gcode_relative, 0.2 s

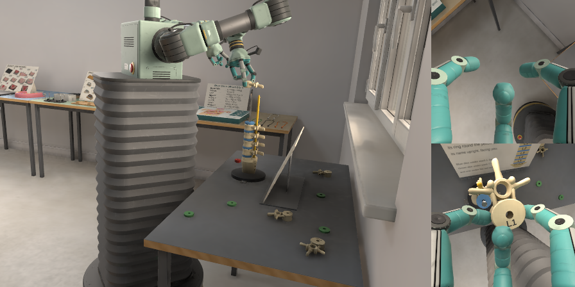R 358 -179 393, 5 -42 -91, -100 -9 -1, 37, tips 0 -25 136, 27 19 149, 18 -11 95. L 526 329 436, 57 15 -81, 49 -85 19, 48, tips 0 32 139, 38 -22 146, 18 11 95. Base. Camera -434 -1434 523, 46 85 -25, 89 -46 5

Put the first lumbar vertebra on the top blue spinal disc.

T1 G91 G1 X17.1 Y2.9 Z-0.3 A-1.6 B-0.2 C-0.5 S21.7
T2 G91 G1 X0.0 Y0.0 Z0.0 A0.0 B0.0 C0.0 S48.5
